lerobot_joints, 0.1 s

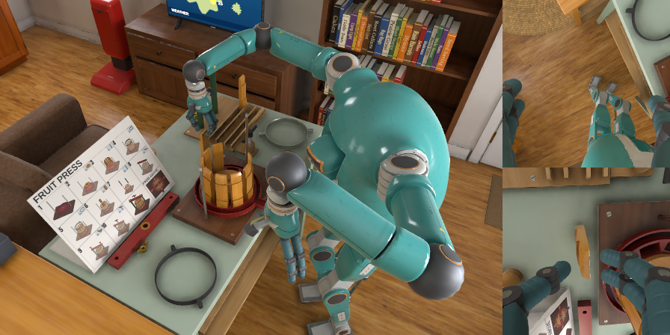R joints 83 71 -69 92 -83 87 74, 496 -304 160, -4 4 -100, -81 58 6, 30, tips 0 -25 145, 12 22 146, -12 23 146. L joints 100 98 -60 112 -64 106 -28, 359 358 367, 1 -1 -100, 34 -94 1, 126, tips 0 75 145, 12 -74 147, -12 -74 147. Torso joints 473. Base. Camera 490 851 1129, -10 -69 -71, -99 14 0
{"right_j1.pos": 83.1, "right_j2.pos": 71.3, "right_j3.pos": -68.9, "right_j4.pos": 91.7, "right_j5.pos": -83.3, "right_j6.pos": 87.2, "right_j7.pos": 74.2, "right_grip.pos": 24, "right_thumb_x.pos": 0.0, "right_thumb_y.pos": -24.7, "right_thumb_z.pos": 145.0, "right_index_x.pos": 11.5, "right_index_y.pos": 22.3, "right_index_z.pos": 146.4, "right_middle_x.pos": -11.5, "right_middle_y.pos": 23.1, "right_middle_z.pos": 146.3, "left_j1.pos": 100.0, "left_j2.pos": 98.2, "left_j3.pos": -59.6, "left_j4.pos": 111.5, "left_j5.pos": -63.9, "left_j6.pos": 106.5, "left_j7.pos": -27.9, "left_grip.pos": 100, "left_thumb_x.pos": 0.0, "left_thumb_y.pos": 75.1, "left_thumb_z.pos": 145.5, "left_index_x.pos": 11.5, "left_index_y.pos": -74.0, "left_index_z.pos": 146.6, "left_middle_x.pos": -11.5, "left_middle_y.pos": -74.0, "left_middle_z.pos": 146.6, "t1.pos": 472.9, "forward.pos": 0.0, "left.pos": 0.0, "turn_left.pos": 0.0}

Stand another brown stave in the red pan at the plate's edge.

{"right_j1.pos": 81.5, "right_j2.pos": 70.7, "right_j3.pos": -69.4, "right_j4.pos": 91.6, "right_j5.pos": -84.4, "right_j6.pos": 85.4, "right_j7.pos": 74.3, "right_grip.pos": 18, "right_thumb_x.pos": 0.0, "right_thumb_y.pos": -21.6, "right_thumb_z.pos": 145.0, "right_index_x.pos": 11.5, "right_index_y.pos": 17.3, "right_index_z.pos": 146.4, "right_middle_x.pos": -11.5, "right_middle_y.pos": 19.1, "right_middle_z.pos": 146.3, "left_j1.pos": 100.1, "left_j2.pos": 98.3, "left_j3.pos": -59.6, "left_j4.pos": 111.5, "left_j5.pos": -63.9, "left_j6.pos": 106.5, "left_j7.pos": -27.9, "left_grip.pos": 100, "left_thumb_x.pos": 0.0, "left_thumb_y.pos": 75.1, "left_thumb_z.pos": 145.4, "left_index_x.pos": 11.5, "left_index_y.pos": -74.0, "left_index_z.pos": 146.6, "left_middle_x.pos": -11.5, "left_middle_y.pos": -74.0, "left_middle_z.pos": 146.6, "t1.pos": 472.9, "forward.pos": 0.0, "left.pos": 0.0, "turn_left.pos": 0.0}
